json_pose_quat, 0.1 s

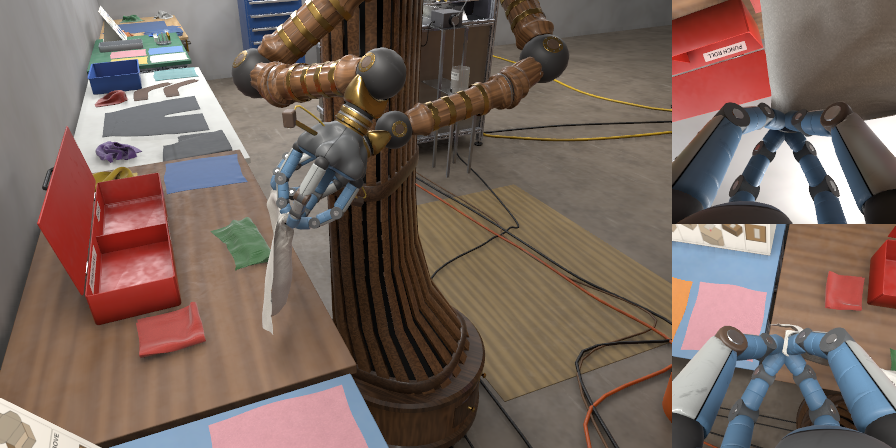R 30 -691 1171, -34 -52 -78, -29 85 -44, 4, tips 0 -12 175, 12 1 174, 0 11 174, -10 0 173. L -108 -534 1133, -63 -72 -30, 75 -46 -47, 3, tips 0 12 175, 11 2 174, -1 -11 174, -12 0 175. Base. Camera 443 -1317 1599, -41 76 -51, 89 45 -3
{"right": {"position": [0.030, -0.691, 1.171], "rotation": [0.207, 0.096, -0.940, 0.254], "gripper": 0.004, "thumb": [0.000, -0.012, 0.175], "index": [0.012, 0.001, 0.174], "middle": [0.000, 0.011, 0.174], "ring": [-0.010, 0.000, 0.173]}, "left": {"position": [-0.108, -0.534, 1.133], "rotation": [0.100, 0.625, 0.507, -0.585], "gripper": 0.003, "thumb": [0.000, 0.012, 0.175], "index": [0.011, 0.002, 0.174], "middle": [-0.001, -0.011, 0.174], "ring": [-0.012, 0.000, 0.175]}, "base": [0.000, 0.000, 0.000]}

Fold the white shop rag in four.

{"right": {"position": [0.044, -0.681, 1.160], "rotation": [0.220, 0.139, -0.935, 0.242], "gripper": 0.000, "thumb": [0.000, -0.006, 0.171], "index": [0.001, 0.000, 0.167], "middle": [0.000, 0.000, 0.168], "ring": [-0.001, 0.000, 0.168]}, "left": {"position": [-0.101, -0.524, 1.133], "rotation": [0.076, 0.603, 0.534, -0.588], "gripper": 0.000, "thumb": [0.000, 0.005, 0.171], "index": [0.001, 0.000, 0.167], "middle": [0.000, 0.001, 0.167], "ring": [0.001, 0.000, 0.167]}}
